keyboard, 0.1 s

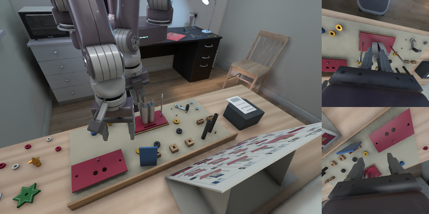R -105 354 281, 0 100 0, -100 0 -9, 66. L -67 361 461, 12 99 6, 90 -14 42, 21. Base. Camera 497, 3 65 76, 100 -5 0

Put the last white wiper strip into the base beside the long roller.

L> d1 f1 w1 j1 x21
